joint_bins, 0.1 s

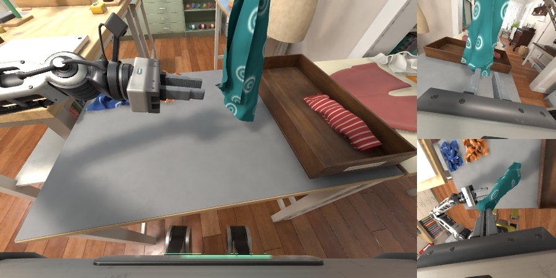R joints 132 26 -89 66 -40 105 49, 412 -78 393, -8 41 -91, 12 -90 -41, 2. L joints 85 62 -90 126 -38 18 -59, 385 24 169, 17 -96 -21, -99 -17 0, 27. Torso joints 287. Base. Head 0 53. Camera 114 0 352, 61 0 -80, 0 -100 0

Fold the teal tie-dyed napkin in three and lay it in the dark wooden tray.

128 128 128 128 128 128 128 12 133 121 123 126 124 123 134 62 128 128 128 128 128 128
